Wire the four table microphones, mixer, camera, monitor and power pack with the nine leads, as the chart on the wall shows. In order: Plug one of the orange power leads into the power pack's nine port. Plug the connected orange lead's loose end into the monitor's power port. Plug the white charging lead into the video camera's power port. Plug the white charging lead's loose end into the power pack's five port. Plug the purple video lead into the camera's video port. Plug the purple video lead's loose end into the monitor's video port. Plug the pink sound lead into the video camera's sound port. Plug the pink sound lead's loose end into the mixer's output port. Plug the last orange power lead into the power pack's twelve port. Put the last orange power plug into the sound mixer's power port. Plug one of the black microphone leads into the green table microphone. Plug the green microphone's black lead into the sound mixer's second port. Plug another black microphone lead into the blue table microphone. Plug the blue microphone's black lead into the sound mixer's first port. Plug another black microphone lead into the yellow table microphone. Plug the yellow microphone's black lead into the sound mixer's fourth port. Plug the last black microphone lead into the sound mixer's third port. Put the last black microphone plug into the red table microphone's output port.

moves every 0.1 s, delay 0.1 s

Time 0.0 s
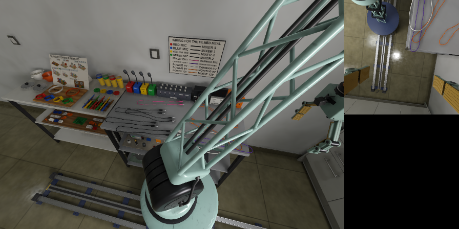C548 R653632340500600500522500598176e579460313 E423547

hold
B503500500
B512500500
B525500500
B537500500
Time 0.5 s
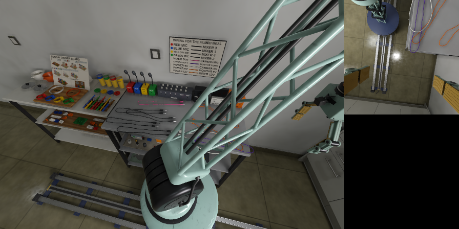C548 R653632340499600500522500598176e580460313 E423547

B546500500
B553501500
B557501500
B559500500
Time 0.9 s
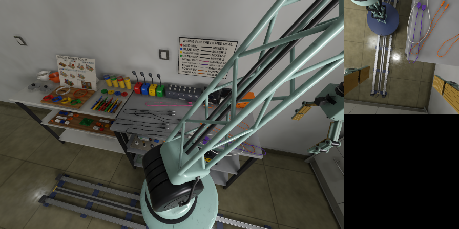C548 R653632340499600500522500598176e582460312 E423547

B558500500
B554500500
B547500499
B539500499
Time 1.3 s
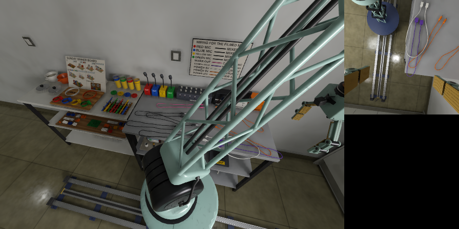C548 R653632340500600500522500598176e582460312 E423547

B529500500
B517500500
hold
hold
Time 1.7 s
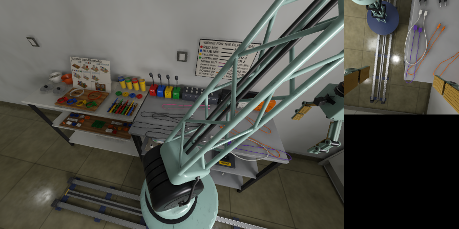C548 R653632340501600500522500598176e579460313 E423547

hold
hold
hold
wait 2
R500500501
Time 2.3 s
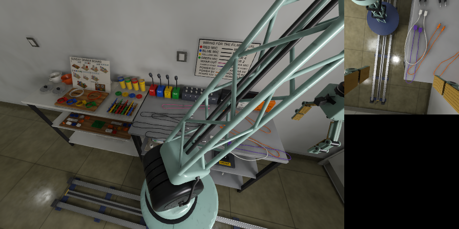C548 R653632340500600500522500598176e579460313 E423547

R499500502 B500500499
R499500502 B500500498
R499500502500499500500 B500500497
R499500504 B500500497
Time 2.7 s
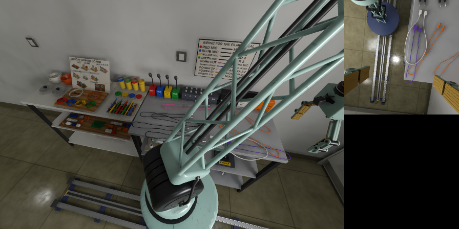C548 R652632341500600500522500598176e579460313 E423547

R498500505 B500500497
R498500504500499500500 B500500496
R498500504 B500500495
R498500506500499500500 B500500494
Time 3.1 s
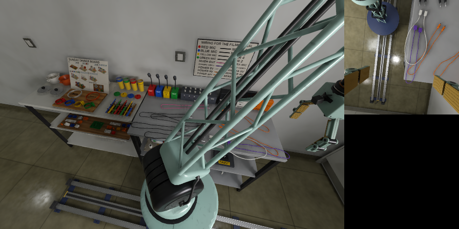C548 R652632343500600500520500598176e578460314 E423547

R497500507500499500500 B500500494
R497500507500498500500 B500500494
R497500507 B500500493
R497500508500499500500 B500500492
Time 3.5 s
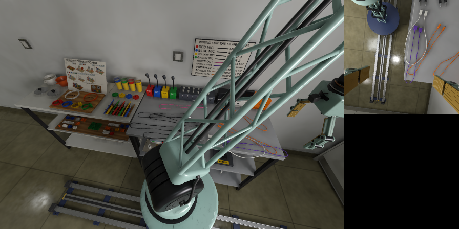C548 R650632346500600500518500598176e578460316 E423547

R496500509500498500500 B500500491
R495500509 B500500491
R495500509501498500500 B500500490
R495500510501498500500 B500500490
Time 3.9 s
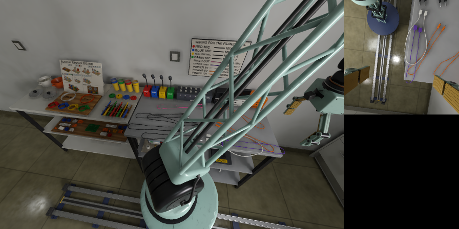C548 R649632350500600500516500599176e577460318 E423547

R495500511500498500500 B500500489
R494500512500497500500 B499500488
R494500512500497500500 B500500488
R494500512500498501500 B500500488
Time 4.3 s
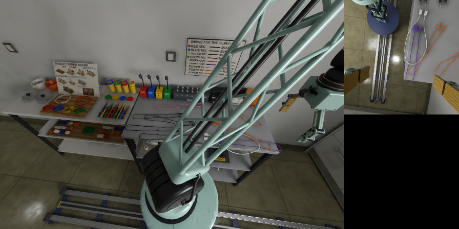C548 R646632354501600500512500599176e575460320 E423547

R492500514500498501500 B500500487
R493500513501497500500 B500500486
R493500513501497500500 B500500486
R491499514500497500500 B500500485
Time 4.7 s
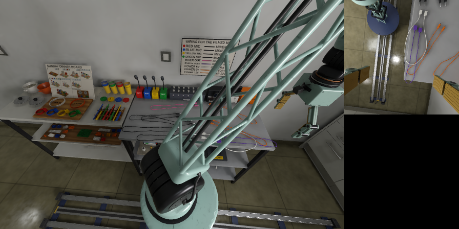C548 R643632360500600500508500600176e574460323 E423547

R491500516500497500500 B500500485
R491500515500497500500 B500500484
R491500514501497500500 B500500484
R490500515501496500500 B500500483
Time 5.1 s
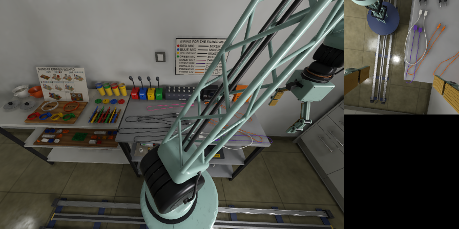C548 R639632367500600499504501600176e572459327 E423547

R489500516500496500500 B500500483
R488500517500496501500 B500500482
R488500516500497501500 B500500482
R488500515501497500500 B500500481
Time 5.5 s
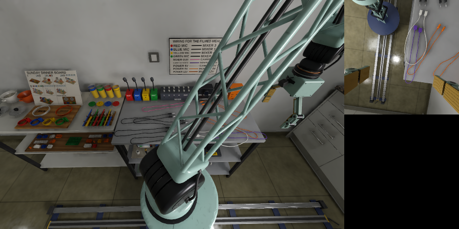C548 R634632374500600499498501600176e569459330 E423547

R487500517501496500500 B500500481
R486500517500496500500 B500500481
R486500517500496501500 B500500480
R486500517501496501500 B500500480
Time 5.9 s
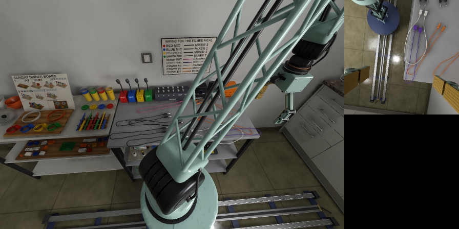C548 R628632381501600499492501600176e566459334 E423547

R485500518501496500500 B500500479
R484500517500496500500 B500500479
R484500517500495500500 B500500479
R484500517501495501500 B500500479
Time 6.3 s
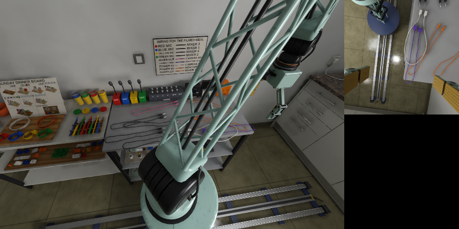C548 R622632389501600499486501599176e563459338 E423547

R482500518501496501500 B500500478
R482500517500496500500 B500500477
R482500517500495500500 B500500477
R482500517501495501500 B500500477
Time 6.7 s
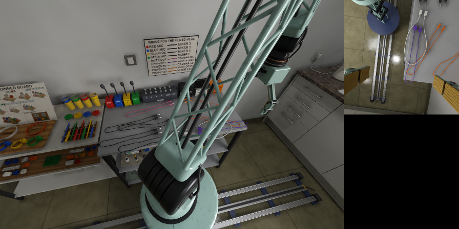C548 R614632397501600499479501598176e558459342 E423547

R481500517501496501500 B500500477
R480500517500496501500 B500500477
R479500517500495500500 B500500477
R479500516501495500500 B500500476
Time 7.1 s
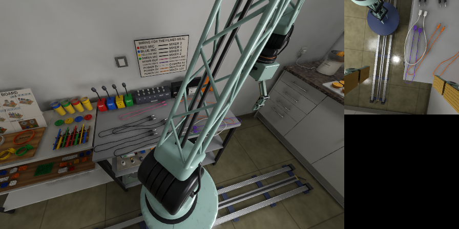C548 R605632404500600499472501596176e554459346 E423547

R479500515501495501500 B500500476
R479500516500495501500 B500500476
R478500516500495501500 B500500475
R477500515500495501500 B500500475
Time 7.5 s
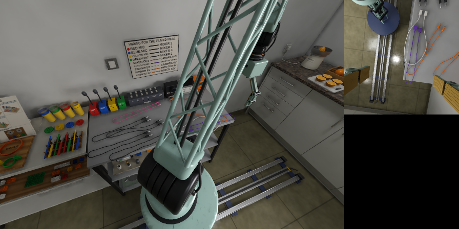C548 R596632411500600499464501593176e549459349 E423547

R477500514501495500500 B500500475
R476500515501495500500 B500500475
R476500514500495501500 B500500475
R477500514500495501500 B500500475
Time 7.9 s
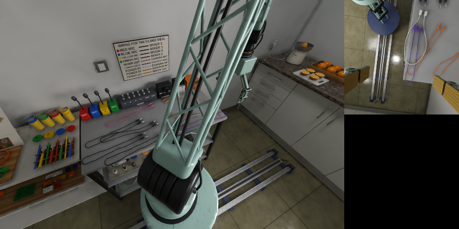C548 R586632418501600500457501590176e544458353 E423547

R476501514501495501500 B500500475
R474500513501495501500 B500500475
R475499512500495501500 B500500475
R475500512500495501500 B500500475
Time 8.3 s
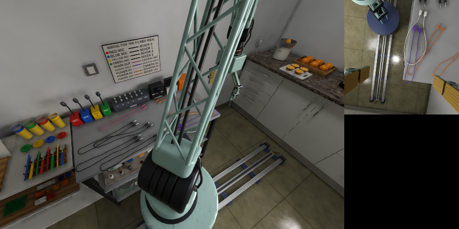C548 R575632424500600500450500587176e538458356 E423547

R474501511500495500500 B500500475
R474500510500495500500 B500500474
R474500510501495501500 B500500474
R474500510501495501500 B500500475
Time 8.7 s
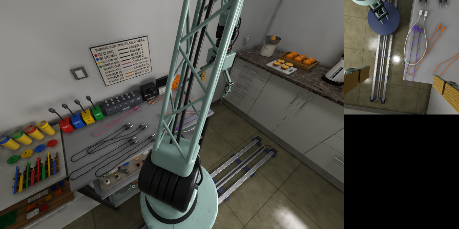C548 R563632428501600500444501583176e532458358 E423547

R473500509500495501500 B500500475
R473500509500495501500 B500500475
R474500508500495501500 B500500475
R473500507500495501500 B500500475
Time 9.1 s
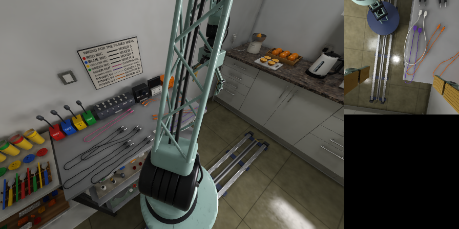C548 R552632432501600500438501578176e526458360 E423547

R473500507500495501500 B500500475
R474500506500495501500 B500500475
R474500506500495501500 B500500475
R473500505500495501500 B500500476
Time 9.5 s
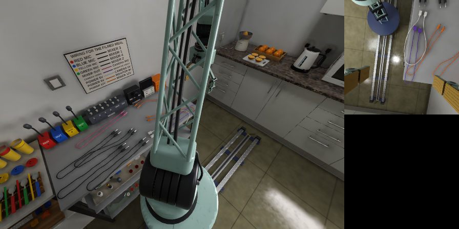C548 R540632435501600500432501573176e520458362 E423547

R473500505501495501500 B500500476
R474500504501495500500 B500500476
R474500504500495500500 B500500476
R474500504500495501500 B500500476
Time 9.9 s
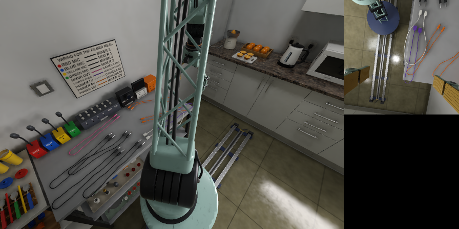C548 R528632437501600500426501568176e514457362 E423547

R475500503500496501500 B500500476
R475500502500496501500 B500500477
R474500502500495501500 B500500477
R475500501500495501500 B500500478
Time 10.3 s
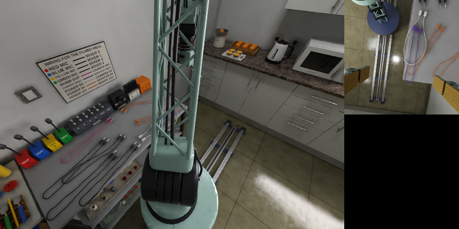C548 R517632439501600500422501562176e508457363 E423547

R475500500500495501500 B500500478
R476500501500496501500 B500500478
R476500501500496501500 B500500478
R477500500500496501500 B500500478
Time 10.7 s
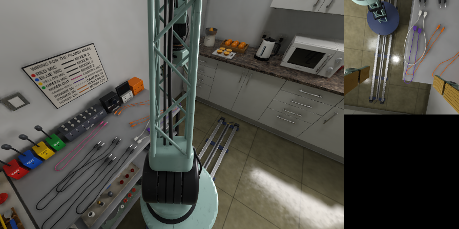C548 R506632439501600500418500557176e502457363 E423547

R476500499500496500500 B500500479
R477500498500496500500 B500500480
R477500498500496501500 B500500480
R479500498500496501500 B500500480
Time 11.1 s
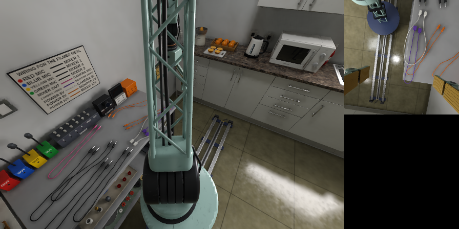C548 R496632438501600500414501551176e497457363 E423547

R479500498500496501500 B500500480
R479500498500496501500 B500500481
R479500497500496501500 B500500481
R480500497500496500500 B500500482
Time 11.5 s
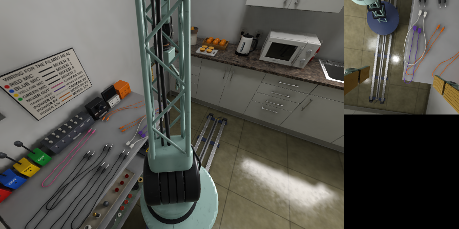C548 R486632438500600500411500546176e492457362 E423547

R480500497500496500500 B500500482
R481500497499497501500 B500500483
R482500496499497501500 B500500483
R483500496500497501500 B500500484
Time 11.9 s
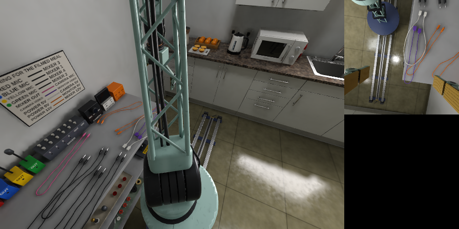C548 R478632436500600500409501541176e488457362 E423547

R483500496500497501500 B500500484
R484500497500497500500 B500500484
R484500497500497500500 B500500485
R484500496500497501500 B500500486
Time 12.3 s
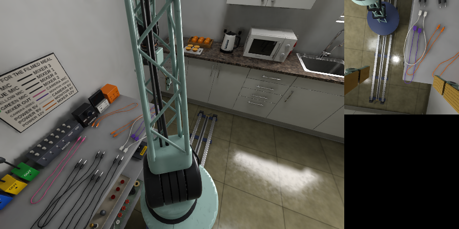C548 R470632435501600500407501537176e484457361 E423547

R485500496500497501500 B500500487
R486500496500497500500 B500500487
R486500496500497500500 B500500487
R488500496 B500500488
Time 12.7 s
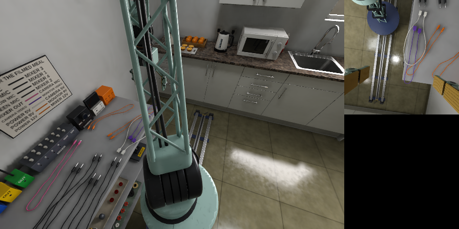C548 R464632433501600500405501532176e481456360 E423547

R489500497500498501500 B500500488
R488500497500497501500 B500500489
R489500496 B500500490
R490500497500499500500 B500500490
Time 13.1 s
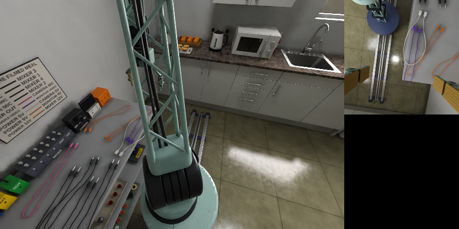C548 R458632431500600500404500529176e478456359 E423547

R490500497500498500500 B500500490
R490500497499498500500 B500500491
R492500497499498500500 B500500492
R493500498 B500500493
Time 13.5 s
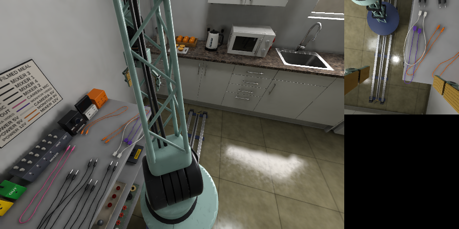C548 R454632430501600500404501526176e476456358 E423547

R493500497500499501500 B500500493
R493500497500499501500 B500500494
R494500497500499500500 B500500495
R495500498500499500500 B500500495
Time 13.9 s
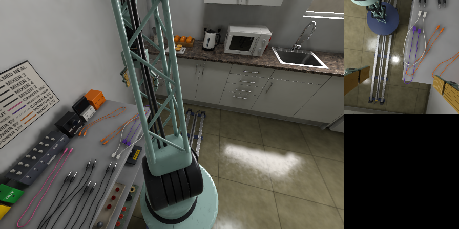C548 R451632429500600500403500525176e475456358 E423547

R496500499500499500500 B500500495
R497500499500499500500 B500500496
R497500499 B500500497
R497500499
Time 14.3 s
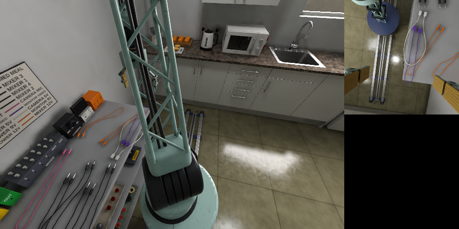C548 R449632428500600500403500523176e474456358 E423547

B500500498
R498500499
hold
R500500500500499500500
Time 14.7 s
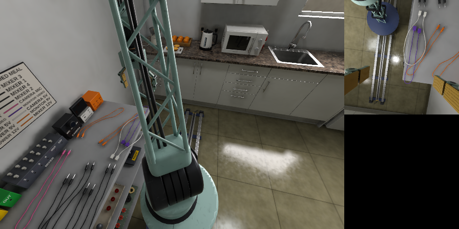C548 R449632428500600500403500523176e473456357 E423547

R500500500
hold
hold
E505500
E524500
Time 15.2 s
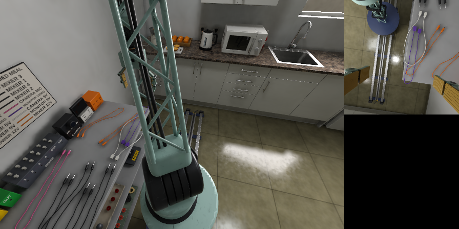C548 R449632428500600500403500522176e473456357 E423547

E554500
E588500
E615500
E632500
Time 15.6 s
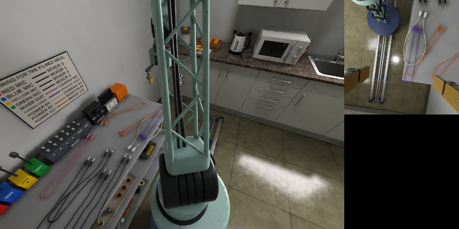C548 R500632434500600500411500546176e506456360 E437547

E634500
E622500
E596500
E561500
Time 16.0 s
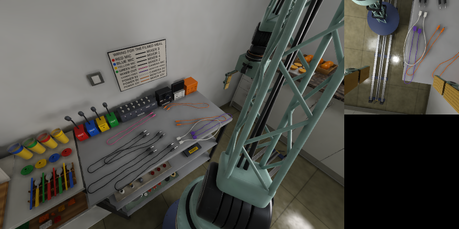C548 R609632403500600500449500586176e575456337 E469547

hold
hold
hold
hold
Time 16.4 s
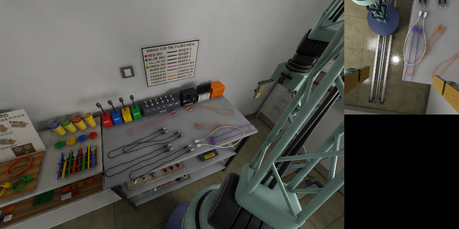C548 R634632384500600500463500593176e591456324 E478547

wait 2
R495500507500503500460
R488499514500507500460
R481498522500510500460
R476497528500512500460
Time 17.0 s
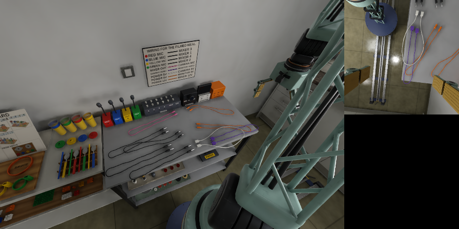C548 R632632387500600500468500595169e589457325 E478547

R471497535500515500460
R468498539501517500460
R467498539501517501460
R467497539501517501460
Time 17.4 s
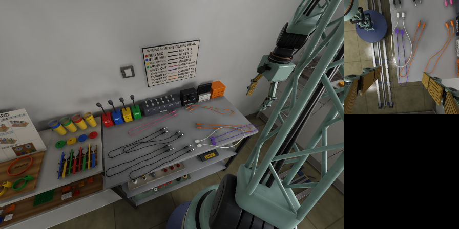C548 R620631401501600499491501600118e583458333 E478547

R468497539501518501460
R467497539502518501460
R467497539502517502460
R467497540502517502472
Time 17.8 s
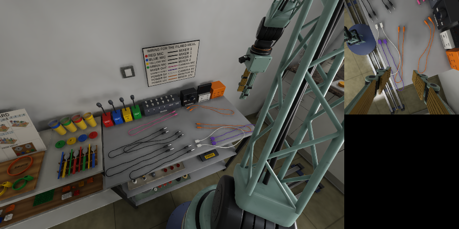C548 R606629418501600498518501598060e575461342 E478547

R470498537502516501500
R473498533502514501500
R478498526502511501500
R485499518502508501500
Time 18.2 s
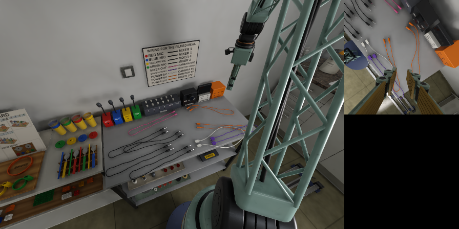C548 R592628435501600499542501591033e568465350 E478547

R493500509502504501500
hold
R501500500501500501500
R500500500
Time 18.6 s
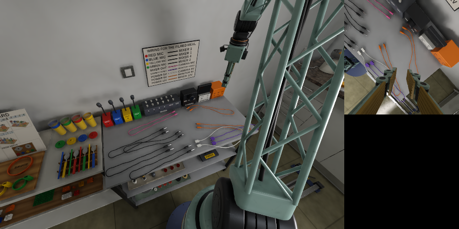C548 R588628440501600500548500587033e566467353 E478547

R499500501
R496499505500498501500
R491498512500497501500
R486498521500495500500
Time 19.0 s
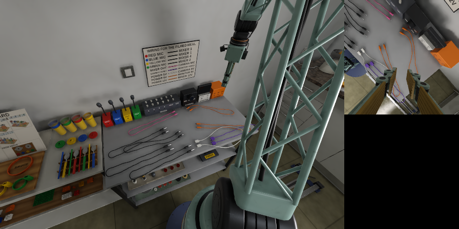C548 R587627441500600500547500588033e566467353 E478547

R481496526500493500500
R476495532500491500500
R474496535501490500500
R475496534501491500500
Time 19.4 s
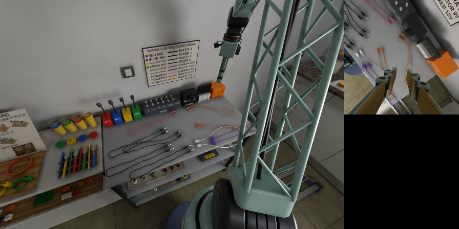C548 R579626452500600499538501592033e562471359 E478547

R479496529501492501500
R483497523501494501500
R488498517501496501500
R494499509502498501500
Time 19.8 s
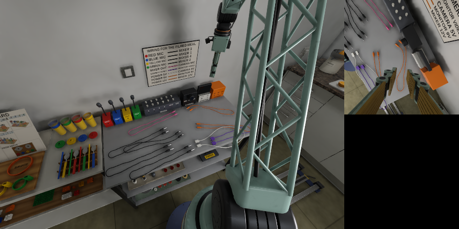C548 R570624464500600499527501596033e557476366 E478547

hold
R500499499
hold
hold
